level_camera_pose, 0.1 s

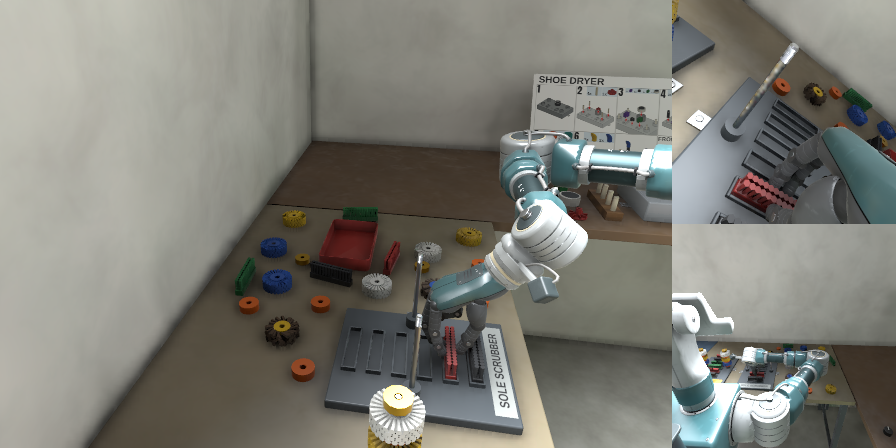R 177 487 557, -1 100 -2, -98 -1 20, 11, tips 14 32 124, 24 57 126, 6 59 125, -10 43 56, -22 41 51. Base. Camera 538, 0 45 89, 100 -1 0
R544622389499600498402499520011t500500500i500500500m500500500r500500500l500500500 B500500500

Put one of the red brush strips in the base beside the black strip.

R544622389499600498402499521000t501507498i499496499m500498499r500499500
